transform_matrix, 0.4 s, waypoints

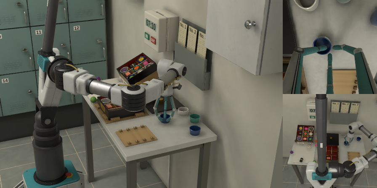R 565 -317 26, 0 0 -100, -55 -84 0, 22, tips 0 -18 199, 15 8 200, -15 9 200. Base. Camera -356 -1931 1047, 40 81 -43, 90 -44 0
matrix: 0.836 -0.548 0.000 0.565 -0.548 -0.836 -0.001 -0.317 0.000 0.001 -1.000 0.026; gripper: 0.022; thumb: 0.000 -0.018 0.199; index: 0.015 0.008 0.200; middle: -0.015 0.009 0.200
base: 0.000 0.000 0.000

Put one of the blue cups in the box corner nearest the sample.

matrix: 0.836 -0.548 0.000 0.565 -0.548 -0.836 -0.001 -0.318 0.000 0.000 -1.000 0.025; gripper: 0.015; thumb: 0.000 -0.014 0.199; index: 0.011 0.006 0.200; middle: -0.011 0.007 0.200
